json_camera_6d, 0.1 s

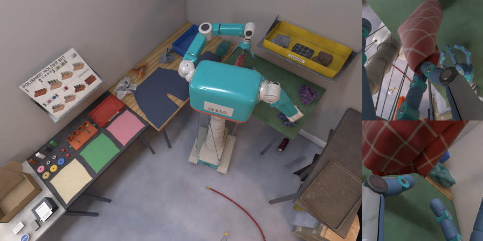R 590 -375 1681, -70 -53 49, 69 -67 28, 30, tips 0 -22 123, 96 0 108, 0 22 123, -96 0 108. L 469 -507 1512, 7 45 89, 48 -80 36, 0, tips 0 7 125, 75 0 122, 0 -1 126, -83 0 119. Base. Camera 2350, -8 -45 -89
{"right": {"position": [0.590, -0.375, 1.681], "rotation": [-0.176, -0.531, -0.829, 0.693, -0.665, 0.278], "gripper": 0.030, "thumb": [0.000, -0.022, 0.123], "index": [0.096, 0.000, 0.108], "middle": [0.000, 0.022, 0.123], "ring": [-0.096, 0.000, 0.108]}, "left": {"position": [0.469, -0.507, 1.512], "rotation": [-0.876, -0.398, 0.272, 0.476, -0.802, 0.362], "gripper": 0.000, "thumb": [0.000, 0.007, 0.125], "index": [0.075, 0.000, 0.122], "middle": [0.000, -0.001, 0.126], "ring": [-0.083, 0.000, 0.119]}, "base": [0.000, 0.000, 0.000]}

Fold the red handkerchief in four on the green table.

{"right": {"position": [0.590, -0.375, 1.681], "rotation": [-0.176, -0.531, -0.829, 0.693, -0.665, 0.278], "gripper": 0.030, "thumb": [0.000, -0.022, 0.123], "index": [0.097, 0.000, 0.108], "middle": [0.000, 0.022, 0.123], "ring": [-0.096, 0.000, 0.109]}, "left": {"position": [0.469, -0.507, 1.512], "rotation": [-0.877, -0.397, 0.271, 0.475, -0.802, 0.362], "gripper": 0.000, "thumb": [0.000, -0.010, 0.115], "index": [0.075, 0.000, 0.122], "middle": [0.000, 0.021, 0.113], "ring": [-0.085, 0.000, 0.117]}, "base": [0.000, 0.000, 0.000]}
